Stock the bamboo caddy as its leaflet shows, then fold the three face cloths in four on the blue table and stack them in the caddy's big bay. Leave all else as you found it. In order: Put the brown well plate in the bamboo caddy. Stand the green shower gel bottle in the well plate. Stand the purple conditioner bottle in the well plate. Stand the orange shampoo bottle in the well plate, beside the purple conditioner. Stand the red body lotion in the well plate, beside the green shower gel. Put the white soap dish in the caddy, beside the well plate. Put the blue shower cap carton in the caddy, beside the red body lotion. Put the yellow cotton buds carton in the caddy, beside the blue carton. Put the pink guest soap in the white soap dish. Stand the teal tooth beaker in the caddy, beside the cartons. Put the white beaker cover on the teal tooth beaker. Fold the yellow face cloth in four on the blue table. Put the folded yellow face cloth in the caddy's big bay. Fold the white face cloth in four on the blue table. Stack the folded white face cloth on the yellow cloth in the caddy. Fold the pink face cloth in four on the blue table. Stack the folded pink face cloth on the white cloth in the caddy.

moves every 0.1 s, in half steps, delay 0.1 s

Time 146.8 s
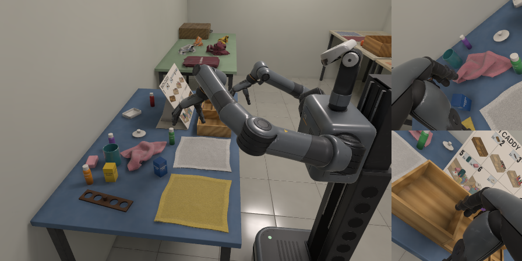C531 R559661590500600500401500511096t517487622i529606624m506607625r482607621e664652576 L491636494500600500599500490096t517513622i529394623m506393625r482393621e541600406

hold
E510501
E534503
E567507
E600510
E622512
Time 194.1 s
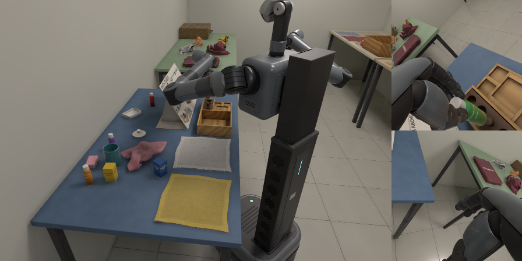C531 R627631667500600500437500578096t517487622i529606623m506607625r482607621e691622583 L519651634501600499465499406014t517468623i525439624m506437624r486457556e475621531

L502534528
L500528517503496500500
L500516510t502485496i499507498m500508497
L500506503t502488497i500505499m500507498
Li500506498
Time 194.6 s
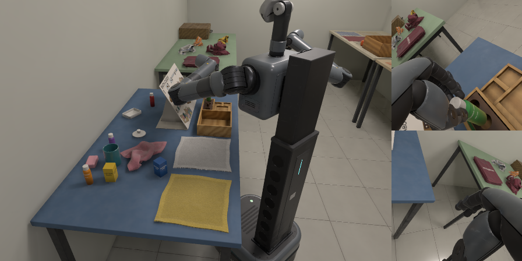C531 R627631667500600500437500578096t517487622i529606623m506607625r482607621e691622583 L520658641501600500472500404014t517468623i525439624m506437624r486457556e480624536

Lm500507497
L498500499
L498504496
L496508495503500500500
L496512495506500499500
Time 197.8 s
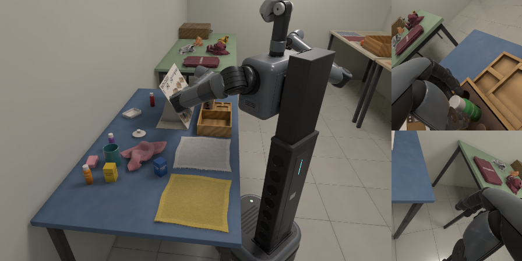C531 R627631667500600500437500578096t517487622i529606623m506607625r482607621e691622583 L519673640502600504472504404033t517478624i526429624m506427624r487458559e481631531

Lr500501505
Lr500501505
hold
hold
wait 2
L501484498t500503500i500496500m500497500
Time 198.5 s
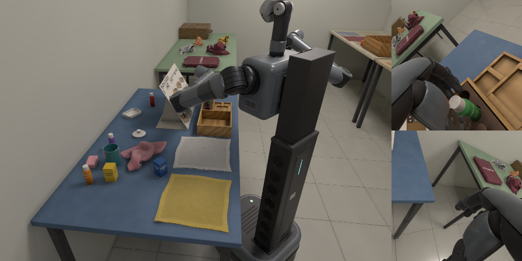C531 R627631667500600500437500578096t517487622i529606623m506607625r482607621e691622584 L519673640502600504472504404039t517481624i526426624m506425624r487460567e481631531

L503468500
L503454500t500503500
L502450497500504500500
L496462485499516502500
L490478470496528502500
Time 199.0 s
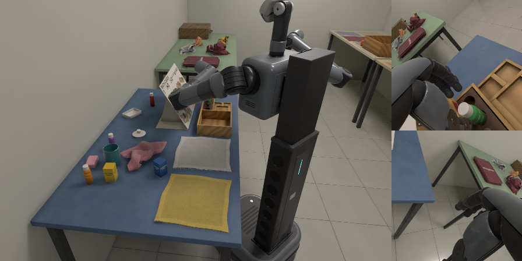C531 R627631667500600500437500578096t517487622i529606623m506607625r482607621e691622583 L519664640502600504471504404045t517484624i526422624m506422625r487460567e480628532

L480490449496532502500e470474466
L475492430497532500500
L471494417497530500500
L469496413494528501500
L469496413494526501500
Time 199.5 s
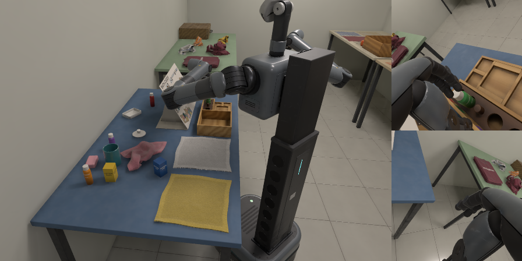C531 R627631667500600500437500578096t517487622i529606623m506607625r482607621e691622583 L514660625500600501446501416046t517484624i526422624m506422625r487460567e472622521

L468496415496524502500
L466500414497524500500
L466500414496522499500
L466500414494522501500
L464500414494522501500
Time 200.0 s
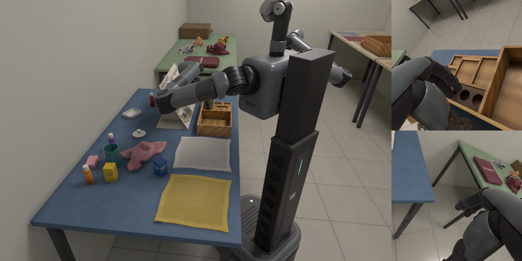C531 R627631667500600500437500578096t517487622i529606623m506607625r482607621e691622583 L506659602499600499428499430046t517484624i526422624m506422625r487460567e467617501

L462500416496522499500
L461500417494524501500
L458498418496524502500
L456498418496524502500e506458440
L452500420494516501500e510452443
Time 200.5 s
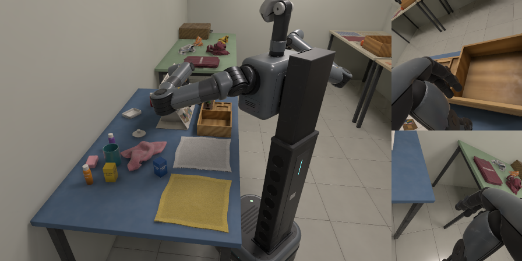C531 R627631667500600500437500578096t517487622i529606623m506607625r482607621e691622583 L495659579497600497415496447046t517484624i526422624m506422625r487460567e467609483

L448500425e514446443
L440500429496496499500
L434498435494488501500
L430498439494484501500
L428500443494484501500
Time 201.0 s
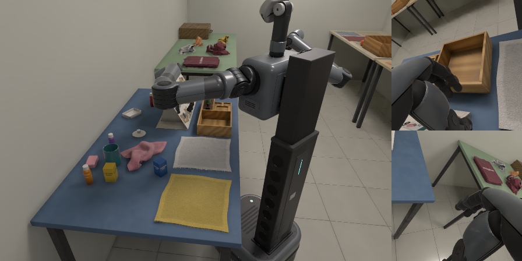C531 R627631667500600500437500578096t517487622i529606623m506607625r482607621e691622584 L480658559496600494414494450046t517484624i526422624m506422625r487460567e471594467

L423500449496484502500
L423500453497482500500
L421500455496480499500
L423498459497478500500
L429498465499474502500
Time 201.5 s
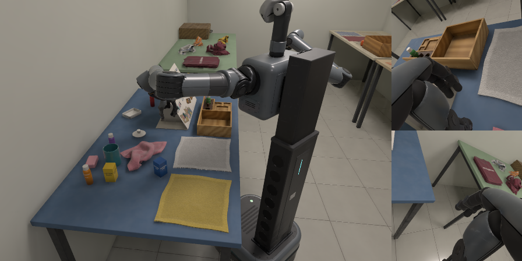C531 R627631667500600500437499578096t517487622i529606623m506607625r482607621e691622584 L460658545498599490423492437046t517484624i526422624m506422625r487460567e476583461

L434498472500468503500
L440498476503466502500
L442500478504466501500
L444500479503466502500
L445500480503466502500
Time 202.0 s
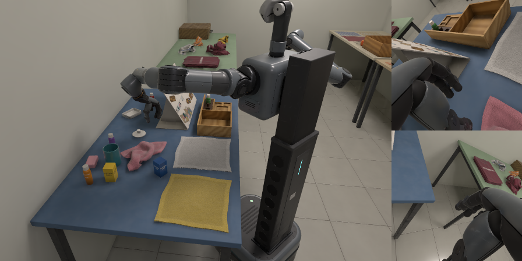C531 R627631667500600500437499578096t517487622i529606623m506607625r482607621e691622584 L442658537500600491445492417046t517484624i526422624m506422625r487460567e478578460

L447498481504466501500
L447498484504466501500
L446498486503466502500
L445500484503466502500
L445500484503468502500
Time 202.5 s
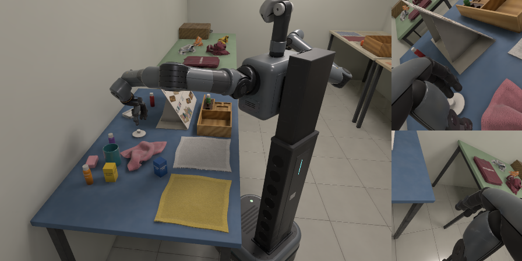C531 R627631667500600500437500578096t517487622i529606623m506607625r482607621e691622584 L428657533501600495474495404046t517484624i526422624m506422625r487460567e479575459

L443500486504468501500
L441500486504466501500
L438500487502466501500
L433500486503466502500
L433502486503468502500
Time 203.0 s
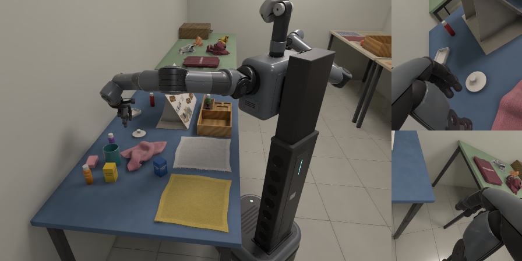C531 R627631667500600500437499578096t517487622i529606623m506607625r482607621e691622584 L411657529501600498506498400046t517484624i526422624m506422625r487460567e478579459

L432506488502472501500
L435510490500478500500
L446512493499484502500
L459510495499488502500e487522518
L477506498
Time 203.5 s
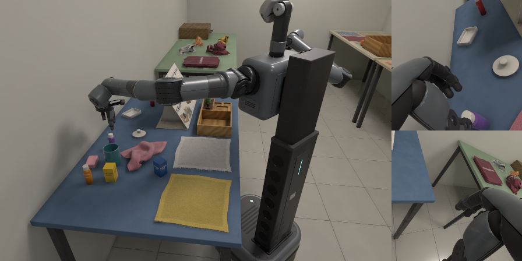C531 R627631667500600500437500578096t517487622i529606623m506607625r482607621e691622584 L394659526501600500529499404046t517484624i526422624m506422625r487460567e474590462

L493500500500498503500
hold
hold
L501510498t500498500i500502500m500502500
L502522497t500496500i500501500
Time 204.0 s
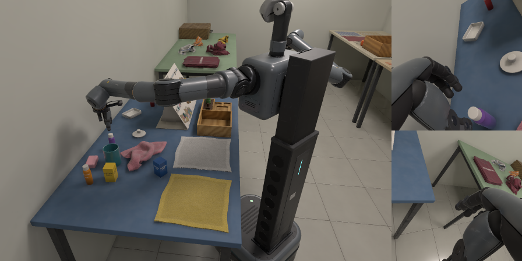C531 R627631667500600500437500578096t517487622i529606623m506607625r482607621e691622583 L391660525500600500532500405046t517484624i526422624m506422625r487460567e473591464

L504530495t500492499i500503500m500503499r500500498
L505532496t500499500i500500501m500501500r500501500
L503532500t500502500i500501500r500500501
L500530500r500500501
L500528500m500499500
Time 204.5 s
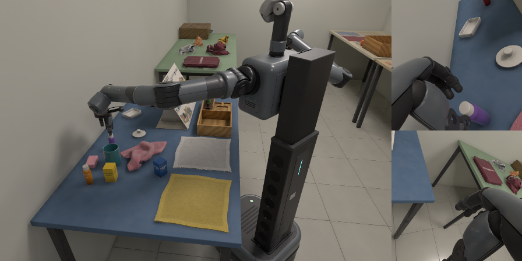C531 R627631667500600500437500578096t517487622i529606623m506607625r482607621e691622583 L392667525500600500532500405040t517480623i526424625m506425624r487460566e473594464

L500526500
L500520500
L501516498
L501508498
hold
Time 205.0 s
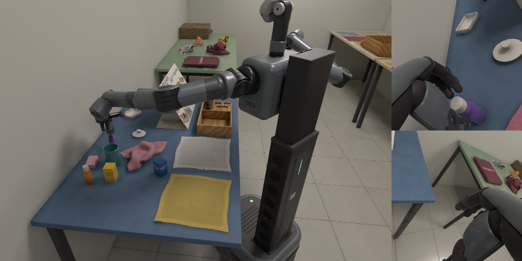C531 R627631667500600500437500578096t517487622i529606623m506607625r482607621e691622583 L392674525500600500532500405042t517482623i526424624m506424624r487460567e473598465

hold
Lt500495500i500504500m500505500
hold
Li500504500m500505500
Lt500496500i500504500m500505500
Li500504500m500505500
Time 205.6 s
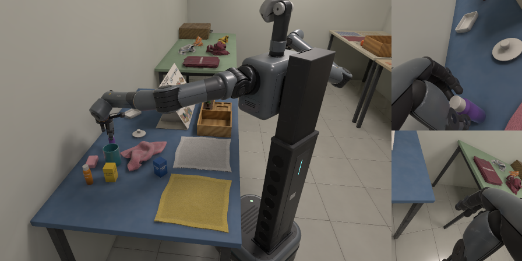C531 R627631667500600500437500578096t517487622i529606623m506607625r482607621e691622583 L392674525500600500532500405033t517478623i526428624m506429624r487460567e473598465

Lt500496500i500504500m500505500
Lt500496500i500504500m500505500
Lt500496500i500504500m500505500
Lt500496500i500504500m500505500
Lt500496500i500504500m500505500
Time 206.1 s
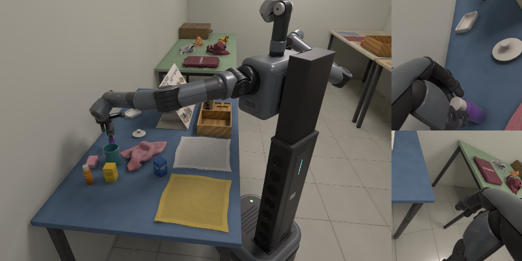C531 R627631667500600500437500578096t517487622i529606623m506607625r482607621e691622583 L392674525500600500532500405020t517472624i525435624m506437625r487460567e473598465

Lt500501500i500504500m500500499
Li500504501m500499500
Lt500496499i500501500m500502499
Lt501488497i500502498m500506498r500500498
Lt501487497i500503498r500500497
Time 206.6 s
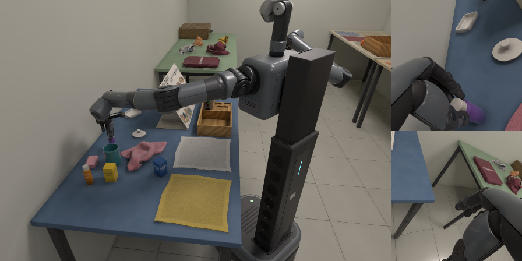C531 R627631667500600500437500578096t517487622i529606623m506607625r482607621e691622583 L392674525500600500532500405018t517473624i525439625m506438625r487460567e473598465

Lt501487497i500505498m500507498r500500497
Lt501487497r500500497
Lr500500497
Lm500508497r500500497
Lr500500497
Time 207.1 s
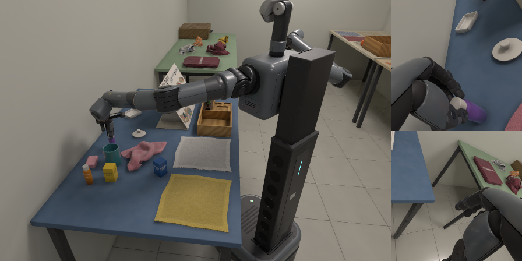C531 R627631667500600500437500578096t517487622i529606623m506607625r482607621e691622583 L392674525500600500532500405015t517469623i525438624m506438625r487460562e473598465

hold
Lr500499497
hold
hold
L500486500r500499499
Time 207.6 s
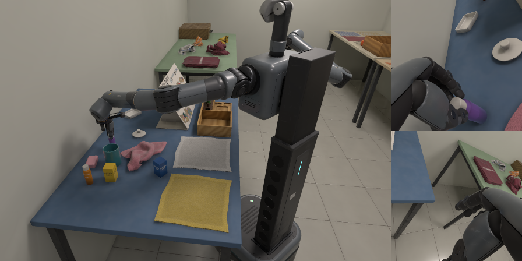C531 R627631667500600500437500578096t517487622i529606623m506607625r482607621e691622583 L392674525500600500532500405015t517470623i525438624m506438625r487459558e473598465

L502468501500504500500
L503452502500506500500
L509444504501508498500
L515440506500516497500
L523442509497526498500
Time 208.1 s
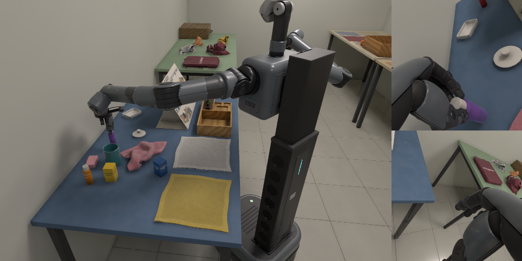C531 R627631667500600500437500578096t517487622i529606623m506607625r482607621e691622584 L393663525501600500527500404015t517470623i525438624m506438625r487458557e473593463

L533444516498530499500i500506498m500509496r500499500
L545446520497532498500t501486496i499507498m500510496
L552448523497534498500t501484495
L560450526498534496500t501483495i499507498
L568456529498532496500
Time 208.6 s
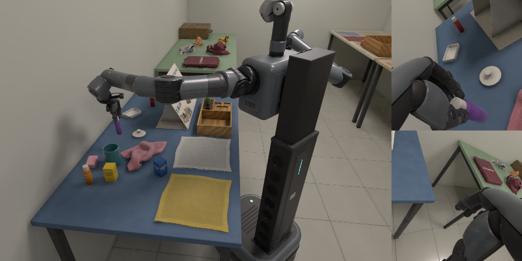C531 R627631667500600500437500578096t517487622i529606623m506607625r482607621e691622583 L403650529501600497501497400015t517470623i525439624m506439625r486457557e474587463

L572460530497530498500m500511495
L574464531495530496500
L575466533498532496500
L577468534498532496500
L576472535498530496500
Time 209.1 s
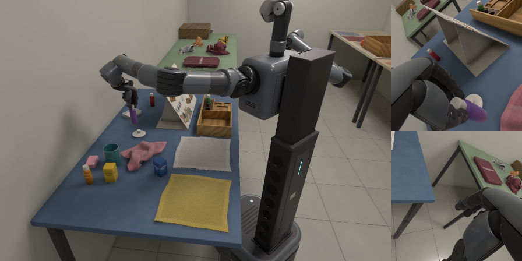C531 R627631667500600500437500578096t517487622i529606623m506607625r482607621e691622583 L424639538502600493468494405014t517469623i525439624m506439625r486457557e477579461

L574474534497530498500e498492506
L574476534497532498500e495500506
L576478535498532496500t501488497i500504499m500508497r500500499e491510509
L578480535498532496500e490512510
L578480535498530499500t501487496i500505498m500509496
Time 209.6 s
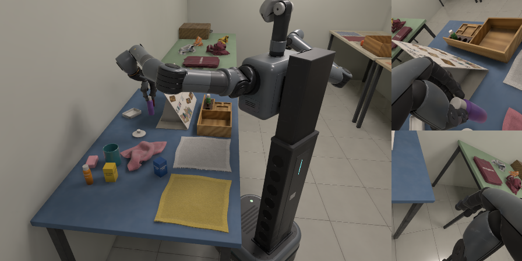C531 R627631667500600501437500578096t517487622i529606623m506607625r482607621e691622583 L443633547502599490444493417015t517470624i525438624m506439625r486457557e476578462

L579482538498530499500
L579484538498530499500t501488496m500508496
L579486538498528499500i500504499
L575488540498528499500
L575490543497530498500
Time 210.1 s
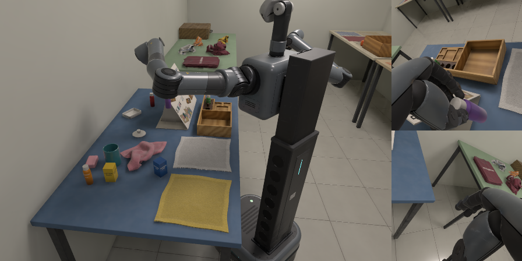C531 R627631667500600500437500578096t517487622i529606623m506607625r482607621e691622583 L464628557499599488423492436015t517470623i525439624m506439624r486457556e472585467

L572492547498526499500
L568496552500518500500
L566502556503498500500
L562508558506478499500
L561512559506470499500i500505499m500509497e494508525
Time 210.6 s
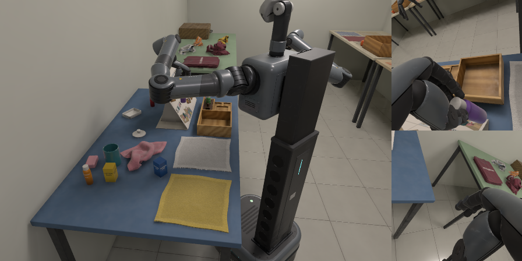C531 R627631667500600500437500578096t517487622i529606623m506607625r482607621e691622583 L483627571497599487414491450015t517470623i525438624m506439624r486457556e466595481

L558518560506470499500t501486496i500506498m500510496
L553524563507472500500t501484495i499507498
L552528565507472500500t501483495m500511495
L549530565507470500500
L547532564507470500500
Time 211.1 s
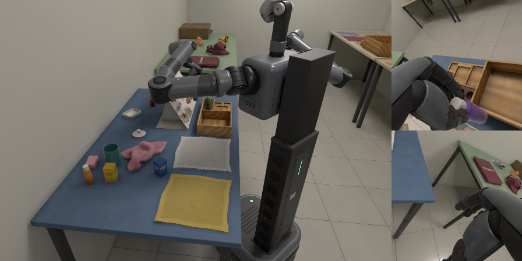C531 R627631667500600500437500578096t517487622i529606623m506607625r482607621e691622584 L500633589500600491432494427014t517470623i525439624m506439625r486457556e464601494

L544536565507472500500
L540540564507472500500
L536544566507470500500
L532546565507468500500
L527550562507470500500
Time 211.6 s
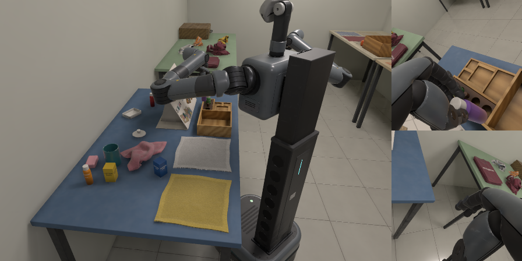C531 R627631667500600501437500578096t517487622i529606623m506607625r482607621e691622584 L512643607501600496454497411014t517470623i525439624m506439625r486457556e465610508

L520550554506474502500
L513550544504480501500
L507548535503488500500
L502540524502492501500
L501530516502494501500
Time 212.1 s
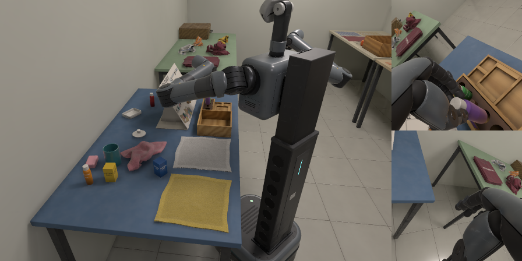C531 R627631667500600500437500578096t517487622i529606623m506607625r482607621e691622584 L516655619501600499469500405014t517470623i525439624m506439625r486457556e469618516

L500516507t500486496i500506498m500510495
Lt500489497i500504499m500508496
hold
hold
hold
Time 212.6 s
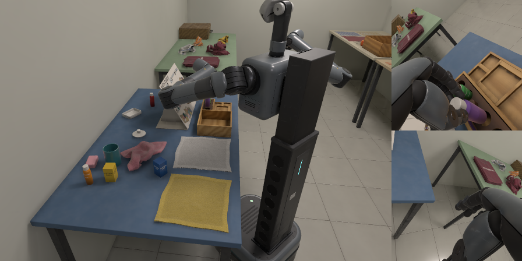C531 R627631667500600500437500578096t517487622i529606623m506607625r482607621e691622584 L517659621500600500472500404015t517470623i525439624m506439624r486457556e470620518

hold
L499504502
L500510503
L502516501
L503516500
L501518498
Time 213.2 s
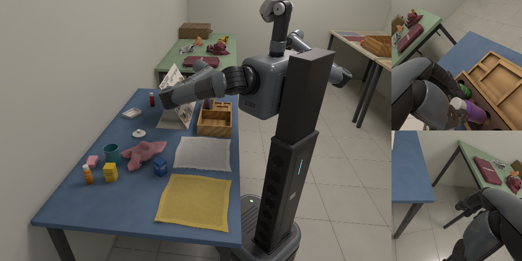C531 R627631667500600500437500578096t517487622i529606623m506607625r482607621e691622584 L517661622500600500472500404015t517470623i525439624m506439624r486457556e470621518

L500520500
L500522500
L500522500
L500522500
L500520500
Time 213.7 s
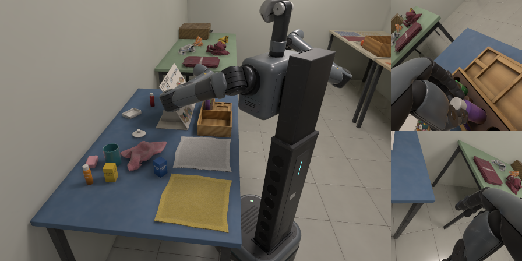C531 R627631667500600500437500578096t517487622i529606623m506607625r482607621e691622584 L517667622500600500472500404015t517470623i525439624m506439624r486457556e472624517

L500516500
L500514500
L500514500
L500512500
hold
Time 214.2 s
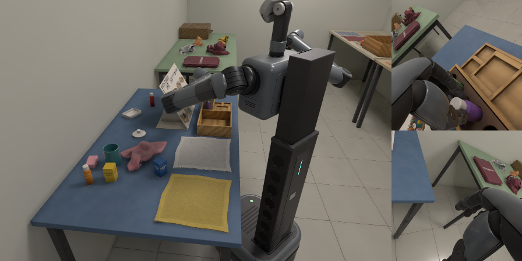C531 R627631667500600500437500578096t517487622i529606623m506607625r482607621e691622584 L517671622500600500472500404015t517470623i525439624m506439624r486457556e472626517

hold
hold
Lt500494498i500502499m500504498
Lt500499500i500501500m500501500
Lt500501500i500499500m500499500
Lt500501500i500498500m500498500
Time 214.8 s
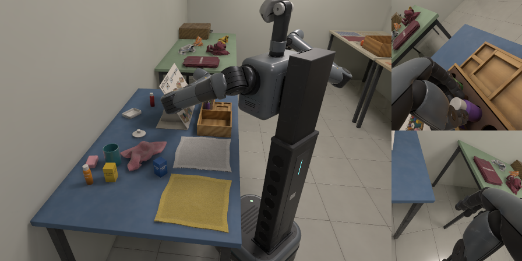C531 R627631667500600500437500578096t517487622i529606623m506607625r482607621e691622584 L517672622500600500472500404017t517471623i525438624m506438625r486457556e472626517

Lt500502500i500497500m500498500
Lt500502500i500497500m500497500
Lt500508500i501492500m500491500r500502504
Lt500508500i501490500m500490500r500503506
Lm500492500r500502507
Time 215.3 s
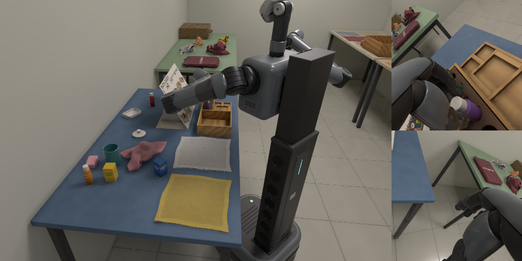C531 R627631667500600500437500578096t517487622i529606623m506607625r482607621e691622584 L517672622500600500472500404029t516477624i526431624m506431625r487458558e472626517

Lr500501506
Lr500500505
hold
hold
hold
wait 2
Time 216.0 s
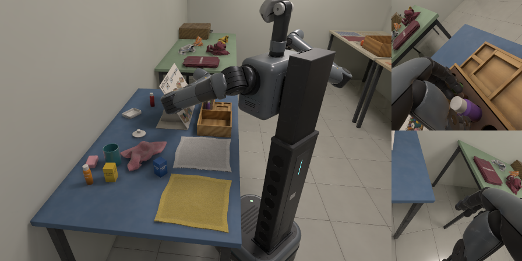C531 R627631667500600500437500578096t517487622i529606623m506607625r482607621e691622584 L517672622500600500472500404039t516481623i526425624m506425625r487460566e472626517

L501486498t500503500i500497500m500497500
L501468498
L501454498
L504452495500504500500
L501472481500516500500
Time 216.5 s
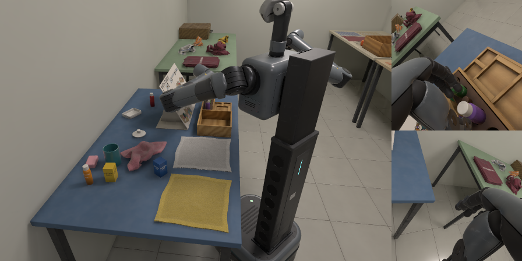C531 R627631667500600500437500578096t517487622i529606623m506607625r482607621e691622584 L517664621500600500471500404045t516484623i526423624m506422625r487460566e471623517

L499498460500526500500e484476468
L494512436498530499500
L492518420498530499500
L492518413498526499500
L493518411498524499500
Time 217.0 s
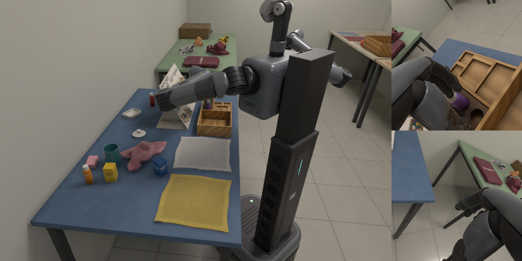C531 R627631667500600500437500578096t517487622i529606623m506607625r482607621e691622584 L516666606500600500449500414045t516484623i526423624m506422625r487460566e467618506

L493516411498524499500
L490516411498524499500
L488512412498524499500
L488506412497520498500
L478498417492504497500
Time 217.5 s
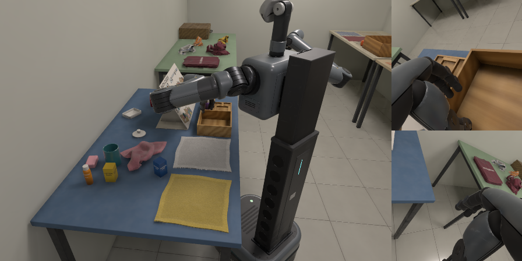C531 R627631667500600500437500578096t517487622i529606623m506607625r482607621e691622584 L514669582501600499432500427045t516484623i526423624m506422625r487460566e466609485

L466492421488490496500
L451484427486484495500e524430436
L440478436486484495500e527432443
L434474444486484495500
L429474451487486498500
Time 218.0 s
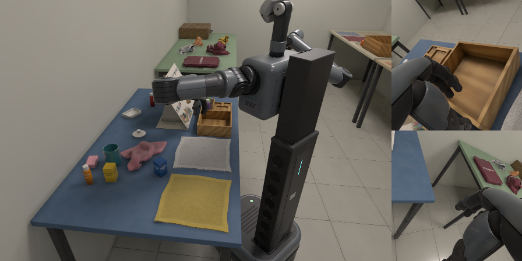C531 R627631667500600500437500578096t517487622i529606623m506607625r482607621e691622584 L502665562505599490439495421045t516484623i526423624m506422625r487460566e472591467

L426472456490486497500
L425472457490486497500
L423472459488486496500
L422474461488488496500
L421474462490488497500
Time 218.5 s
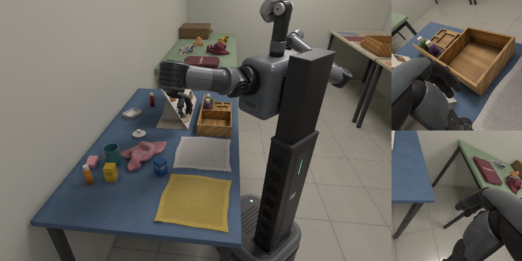C531 R627631667500600500437499578096t517487622i529606623m506607625r482607621e691622584 L482658550510598481450489414045t516484623i526423624m506422625r487460566e479574461

L421476462490488497500
L422478461490488497500
L423480459490486497500
L423484456490486497500
L423486453490486497500
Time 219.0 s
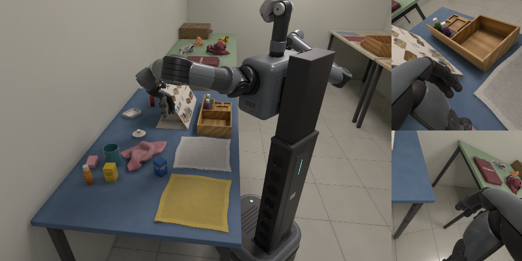C531 R627631667500600500437499578096t517487622i529606623m506607625r482607621e691622584 L459651538516595474461482410045t516484623i526423624m506422625r487460566e482570459

L428492450491484499500
L430496447493480500500
L435498443496476505500
L439500441501472508500
L442502440503468510500
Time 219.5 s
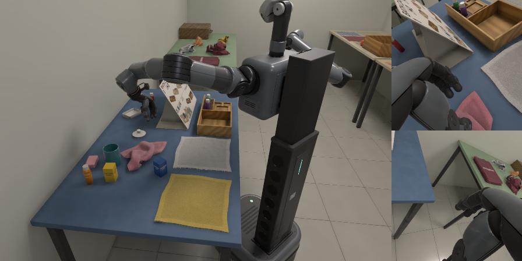C531 R627631667500600500437500578096t517487622i529606623m506607625r482607621e691622584 L442650525520594473478478405045t516484623i526423624m506422625r487460566e483568459

L445502440505468511500
L446504438505468511500
L446504438505468511500
L446506438503468510500
L447506437503468510500
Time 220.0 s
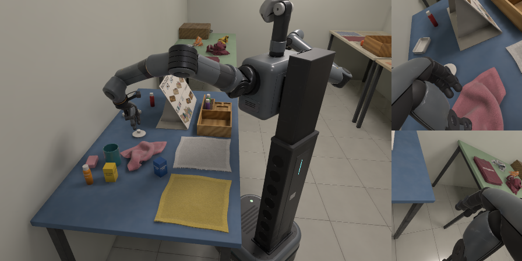C531 R627631667500600500437500578096t517487622i529606623m506607625r482607621e691622584 L427650508518597483510481402045t516484623i526423624m506422625r487460566e488562458

L449508438505468511500
L449506438503470512500
L449508438502470511500
L448510440503468510500
L446510441505468511500e497514490
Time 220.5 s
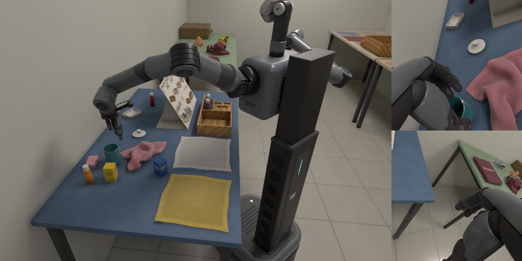C531 R627631667500600500437499578096t517487622i529606623m506607625r482607621e691622584 L413653491512599491540487409045t516484623i526423624m506422625r487460566e489561457

L446510441505468511500
L446512441505468511500
L446514441505468511500
L443512446505468511500
L442512448503470510500
